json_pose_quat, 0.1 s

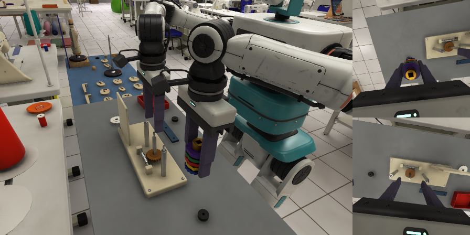R 482 -9 171, -1 0 -100, -1 -100 0, 70. L 464 209 190, 1 0 -100, -1 -100 0, 50. Base. Camera 673 502 532, -39 -75 -54, -90 44 4
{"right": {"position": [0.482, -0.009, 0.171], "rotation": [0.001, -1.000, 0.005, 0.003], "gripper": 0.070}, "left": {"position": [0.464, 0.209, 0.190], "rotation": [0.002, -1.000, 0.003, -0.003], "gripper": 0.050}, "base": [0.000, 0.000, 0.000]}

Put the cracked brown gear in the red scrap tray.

{"right": {"position": [0.486, -0.002, 0.154], "rotation": [0.004, -1.000, 0.005, -0.001]}, "left": {"position": [0.464, 0.211, 0.190], "rotation": [0.004, -1.000, 0.002, -0.002], "gripper": 0.040}}
